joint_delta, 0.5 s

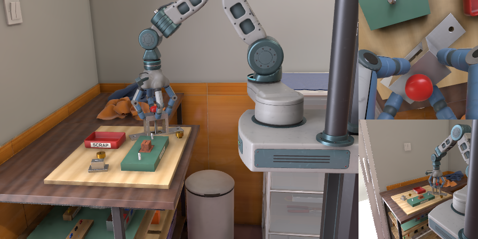R joints 79 -77 24 109 0 48 60, 465 -177 96, 0 0 -100, 47 -88 0, 37, tips 0 -28 155, 47 0 157, 0 28 156, -45 0 157. Torso joints 565. Base. Camera 195 1112 502, 14 -94 -31, -99 -13 -4

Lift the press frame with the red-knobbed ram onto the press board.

R502499504506500490500510t500494500i506500500m500506500r494500500 B500500500
